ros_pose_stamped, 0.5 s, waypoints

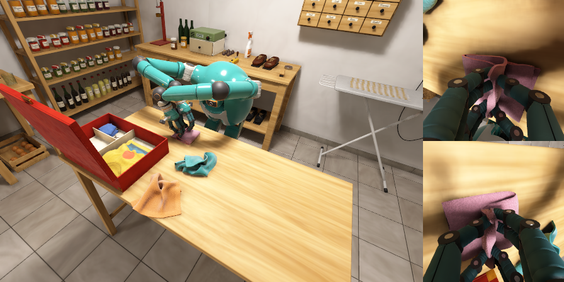R 432 7 42, 8 42 -90, -2 91 42, 0, tips 0 -12 145, 12 5 148, -12 6 147. L 507 -2 43, -8 42 -90, -4 -91 -42, 2, tips 0 13 145, 12 -5 149, -12 -5 148. Base. Camera 1201 568 714, -69 -37 -63, -50 86 5
right_pose: {position: {x: 0.4325, y: 0.0072, z: 0.0417}, orientation: {x: 0.000, y: 0.976, z: 0.216, w: 0.040}}
right_gripper: {position: 0.0000}
right_thumb: {thumb_x: 0.0000, thumb_y: -0.0115, thumb_z: 0.1449}
right_index: {index_x: 0.0115, index_y: 0.0050, index_z: 0.1478}
right_middle: {middle_x: -0.0115, middle_y: 0.0058, middle_z: 0.1473}
left_pose: {position: {x: 0.5073, y: -0.0022, z: 0.0435}, orientation: {x: -0.975, y: 0.010, z: 0.043, w: 0.216}}
left_gripper: {position: 0.0017}
left_thumb: {thumb_x: 0.0000, thumb_y: 0.0133, thumb_z: 0.1449}
left_index: {index_x: 0.0115, index_y: -0.0055, index_z: 0.1488}
left_middle: {middle_x: -0.0115, middle_y: -0.0055, middle_z: 0.1476}
base: {forward: 0.0000, left: 0.0000, turn_left: 0.000}

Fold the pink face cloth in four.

right_pose: {position: {x: 0.4329, y: 0.0071, z: 0.0415}, orientation: {x: 0.001, y: 0.974, z: 0.221, w: 0.039}}
right_thumb: {thumb_x: 0.0000, thumb_y: 0.0159, thumb_z: 0.1293}
right_index: {index_x: 0.0115, index_y: -0.0185, index_z: 0.1347}
right_middle: {middle_x: -0.0115, middle_y: -0.0167, middle_z: 0.1346}
left_pose: {position: {x: 0.5067, y: -0.0090, z: 0.0437}, orientation: {x: -0.974, y: 0.010, z: 0.044, w: 0.222}}
left_gripper: {position: 0.0000}
left_thumb: {thumb_x: 0.0000, thumb_y: -0.0141, thumb_z: 0.1301}
left_index: {index_x: 0.0115, index_y: 0.0205, index_z: 0.1339}
left_middle: {middle_x: -0.0115, middle_y: 0.0166, middle_z: 0.1351}
base: {forward: -0.0001, left: 0.0001, turn_left: 0.000}
